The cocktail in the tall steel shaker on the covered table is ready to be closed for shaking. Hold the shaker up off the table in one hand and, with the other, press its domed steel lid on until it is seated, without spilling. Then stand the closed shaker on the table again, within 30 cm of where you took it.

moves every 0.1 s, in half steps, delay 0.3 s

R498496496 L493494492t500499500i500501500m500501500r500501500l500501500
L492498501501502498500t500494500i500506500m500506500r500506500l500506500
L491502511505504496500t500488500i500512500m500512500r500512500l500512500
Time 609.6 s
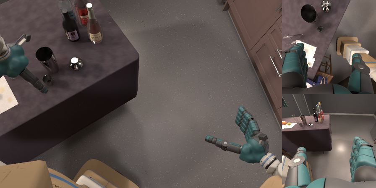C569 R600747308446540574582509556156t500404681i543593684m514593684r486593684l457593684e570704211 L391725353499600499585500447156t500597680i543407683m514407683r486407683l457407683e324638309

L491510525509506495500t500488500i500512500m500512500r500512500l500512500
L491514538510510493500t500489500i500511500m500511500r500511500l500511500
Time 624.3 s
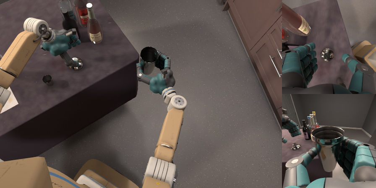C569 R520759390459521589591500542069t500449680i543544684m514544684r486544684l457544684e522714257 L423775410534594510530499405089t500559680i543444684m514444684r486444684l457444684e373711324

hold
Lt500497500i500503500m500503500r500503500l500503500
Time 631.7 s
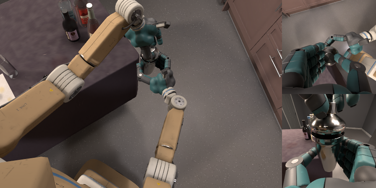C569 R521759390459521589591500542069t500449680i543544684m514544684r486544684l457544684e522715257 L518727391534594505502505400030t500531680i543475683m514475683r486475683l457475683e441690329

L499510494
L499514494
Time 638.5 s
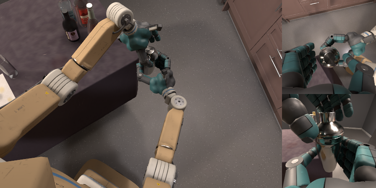C569 R520759390459521589591500542069t500449680i543544684m514545684r486544684l457544684e522715256 L517734391545589502502501400095t500562681i543441684m514441684r486441684l457441684e435697329

L496524495
L499514494501500496500
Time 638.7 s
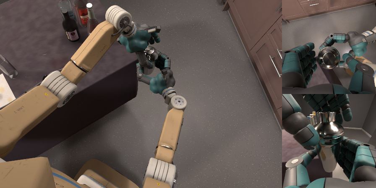C569 R520759390459521589591500542069t500449680i543544684m514545684r486544684l457544684e522715256 L517737391547588501502501400095t500562681i543441684m514441684r486441684l457441684e434699328

L499506494500500497500
L499500494
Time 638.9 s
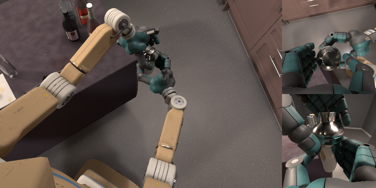C569 R520759390459521589591500542069t500449680i543544684m514545684r486544684l457544684e522715256 L517741391549587501502500400095t500562681i543441684m514441684r486441684l457441684e432701327

L501494496
hold
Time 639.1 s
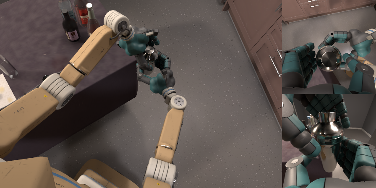C569 R520759390459521589591500542069t500449680i543544684m514545684r486544684l457544684e522715256 L517743391550587501502500400095t500562681i543441684m514441684r486441684l457441684e432702327

Lt500499500i500502500m500502500r500502500l500502500
L499496494t500493500i500508500m500508500r500508500l500508500
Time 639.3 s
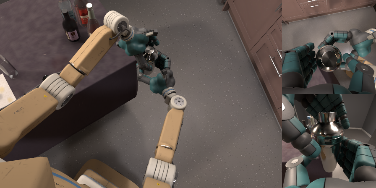C569 R520759390459521589591500542069t500449680i543544684m514545684r486544684l457544684e522715256 L517743391550587501502500400095t500562681i543441684m514441684r486441684l457441684e432702327

L499498494t500490500i500511500m500511500r500511500l500511500
Lt500489500i500511500m500511500r500511500l500511500
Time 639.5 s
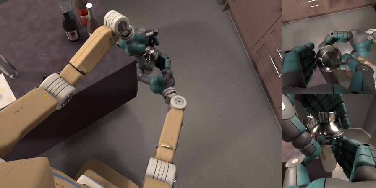C569 R520759390459521589591500542069t500449680i543544684m514545684r486544684l457544684e522715256 L517743391550587501502500400095t500562681i543441684m514441684r486441684l457441684e432702327

L499494494t500489500i500505500m500505500r500505500l500505500
Lt500500499i500505500m500500499r500499500l500505500
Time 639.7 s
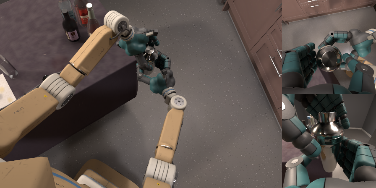C569 R520759390459521589591500542069t500449680i543544684m514545684r486544684l457544684e522715256 L517743391550587501502500400088t500559681i543445684m514445684r486445684l457445684e432702327

Lt500498499i500502499m500502499r500502499l500502499
Lt500491498i500505499m500505499r500505499l500505499
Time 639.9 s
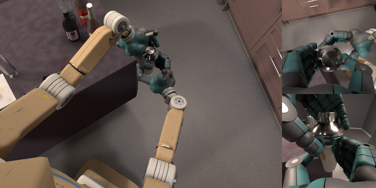C569 R520759390459521589591500542069t500449680i543544684m514544684r486544684l457544684e522715256 L517743391550587501502500400077t500554681i543451684m514451684r486451684l457451684e432702327

Lt500483498i500508499m500507499r500507499l500508499
Lt500481497i500508499m500508499r500508499l500508499
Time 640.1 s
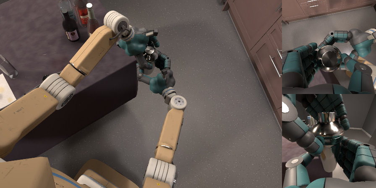C569 R520759390458520589591500542069t500449680i543544684m514544684r486544684l457544684e521715256 L517743391550587501502500400077t500553681i543451684m514451684r486451684l457451684e432702327

Lt500481497i500509499m500509499r500509499l500509499
Lm500510499r500510499
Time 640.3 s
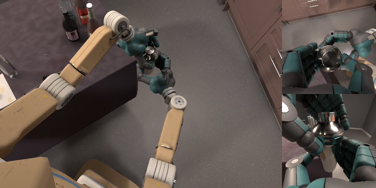C569 R520759390458520589591500542069t500449680i543544684m514544684r486544684l457544684e521715256 L517743391550587501502500400076t500553680i543452683m514452683r486452683l457452683e432702327

Lt500482498
Rt500518497i500492499m500492499r500492499l500492499
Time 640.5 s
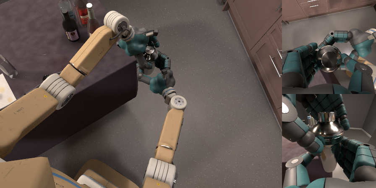C569 R520759390459520589591500542069t500449680i543544684m514544684r486544684l457544684e521715256 L517743391550587501502500400074t500552680i543452683m514452683r486452683l457452683e432702327

R499492489t500506500i500497500m500497500r500497500l500497500
Rt500499500i500501500m500501500r500501500l500501500
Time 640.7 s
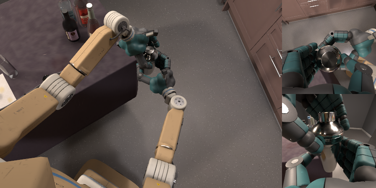C569 R520759390459521589591500542069t500449680i543544684m514544684r486544684l457544684e521715256 L517743391550587501502500400074t500551680i543452683m514452683r486452683l457452683e432702327

R499492489t500499500m500502500
Rt500499500i500502500m500502500r500502500l500502500
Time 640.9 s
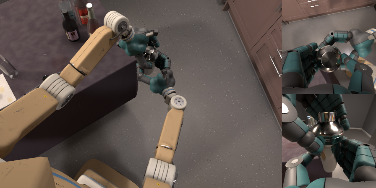C569 R520759390459521589591500542069t500449680i543544684m514545684r486544684l457544684e521715256 L517743391550587501502500400074t500551680i543452683m514452683r486452683l457452683e432702327

Rt500498500i500503500m500503500r500503500l500503500
Rt500495500i500507500m500508500r500507500l500507500
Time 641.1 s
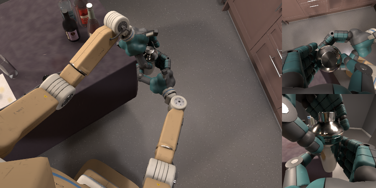C569 R521759390459521589591500542072t500447680i543545684m514545684r486545684l457545684e521715256 L517743391550587501502500400074t500551680i543452683m514452683r486452683l457452683e432702327

R499490484t500488500i500512500m500514500r500512500l500512500
R503492477t500484500i500516500m500516500r500516500l500516500
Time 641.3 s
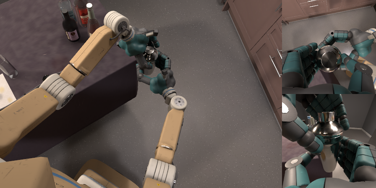C569 R521759389459521589591500542074t500447680i543546684m514546684r486546684l457546684e522715256 L517743391550587501502500400074t500551680i543452683m514452683r486452683l457452683e432702327

R508492466t500482500i500518500m500518500r500518500l500518500
R513492460t500486500i500514500m500514500r500514500l500514500
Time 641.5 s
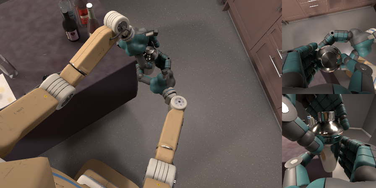C569 R521759389459521589591500542079t500445680i543550684m514550684r486550684l457550684e522715256 L517743391550587501502500400074t500551680i543452683m514452683r486452683l457452683e432702327

R518494453498502499500t500491500
R522492449494504498500 L498494496
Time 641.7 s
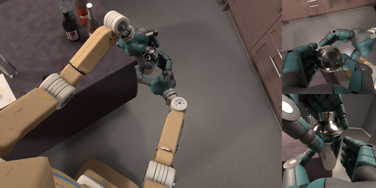C569 R522759387459521589591500542097t500436680i543560684m514560684r486560684l457560684e521717254 L517743391550587501502500400074t500551680i543452683m514452683r486452683l457452683e432702327

R526492447491506498500t500498500 L487496500501498498500
R529492446488508496500 L474498505
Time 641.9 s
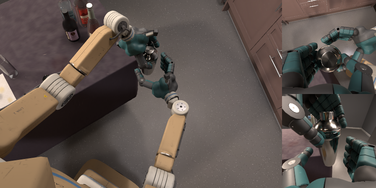C569 R524759383459521589591500542114t500428680i543569684m514569684r486569684l457569684e521721250 L517743391550587501502500400074t500551680i543452683m514452683r486452683l457452683e432702327

R530494445485510493500 L460502510500496500500
R531492446482512494500 L450504512500494500500
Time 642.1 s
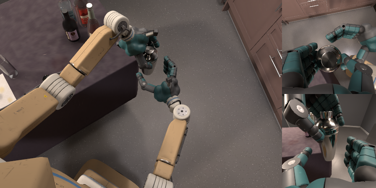C569 R527759378461525589592500540118t500426681i543570684m514570684r486570684l457570684e520725244 L517743391550587501502500400074t500552680i543452683m514452683r486452683l457452683e432702327

R529494452482512494500 L436506514500494500500
R523494460485510493500 L426508514500492500500
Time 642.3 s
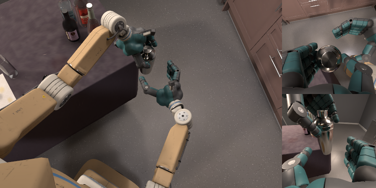C569 R530759372465530589593500536119t500426681i543571684m514571684r486571684l457571684e519729238 L514744392550587502503500400074t500552680i543452683m514452683r486452683l457452683e429703327

R518496471488508496500 L416510514500492500500
R513496477492506497500 L409512513500492500500
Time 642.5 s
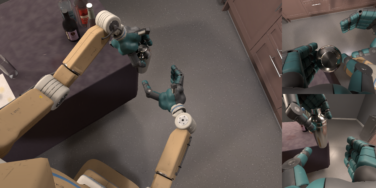C569 R534758366471537588595501531119t500426681i543571684m514571684r486571684l457571684e517732233 L508745394550587503505500400074t500552680i543452683m514452683r486452683l457452683e426705327

R507496488 L405510513500490500500
R502496494498500499500 L404510510500490500500
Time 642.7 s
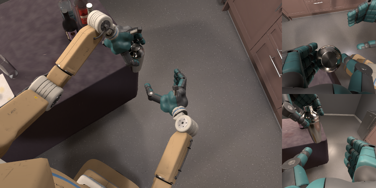C569 R537758362475543587596500528119t500426681i543571684m514571684r486571684l457571684e517733229 L499746396550587504509500400074t500552680i543452683m514452683r486452683l457452683e420707327

L404510510500492500500
L406512508500492500500
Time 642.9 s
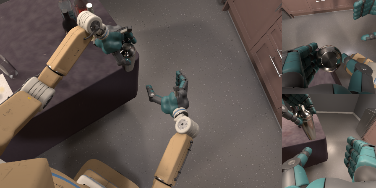C569 R538758360477545586597500526119t500426681i543571684m514571684r486571684l457571684e516734228 L489748398550587506512500401074t500552680i543452683m514452683r486452683l457452683e412710327

L404512507500490500500
L405510505500490500500
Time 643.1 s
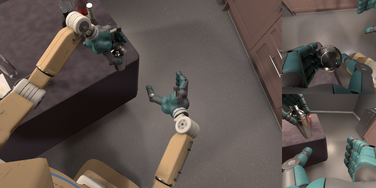C569 R538758361477545586597500526119t500426681i543571684m514571684r486571684l457571684e516734228 L478750399550586508516500401074t500552680i543452683m514452683r486452683l457452683e403712326

L404510507500490500500
L406512508499490502500
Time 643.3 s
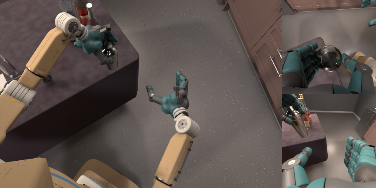C569 R538758361477546586597500526119t500426681i543571684m514571684r486571684l457571684e516734228 L468751401549586510519500402074t500552680i543452683m514452683r486452683l457452683e394714326

L406514508499490502500
L405512505500490500500
